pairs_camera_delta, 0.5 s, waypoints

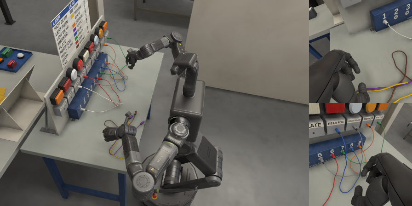R -179 -246 1645, -39 73 56, -42 -68 60, 12, tips 17 28 106, 17 66 108, 6 44 74, -10 40 66, -21 39 59. L -241 188 1417, -2 38 92, 99 16 -4, 12, tips 17 -28 106, 18 -66 107, 6 -43 74, -10 -40 66, -21 -39 60. Base. Camera 1299, 8 -68 -73

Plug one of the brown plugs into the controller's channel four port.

R: position x=+11 y=+87 z=-5 rotation rx=-2.6 ry=+21.0 rz=+25.0 grip=-1 thumb thumb_x=-1 thumb_y=-1 thumb_z=+0 index index_x=+0 index_y=+0 index_z=+0 middle middle_x=+0 middle_y=+0 middle_z=+0 ring ring_x=+0 ring_y=+0 ring_z=+0 little little_x=+0 little_y=+0 little_z=+0 | L: position x=-29 y=+23 z=+13 rotation rx=+2.3 ry=-22.4 rz=-23.7 grip=+1 thumb thumb_x=+0 thumb_y=+0 thumb_z=+0 index index_x=+0 index_y=+1 index_z=+0 middle middle_x=+0 middle_y=+0 middle_z=+0 ring ring_x=+0 ring_y=+0 ring_z=+0 little little_x=+0 little_y=+0 little_z=+0
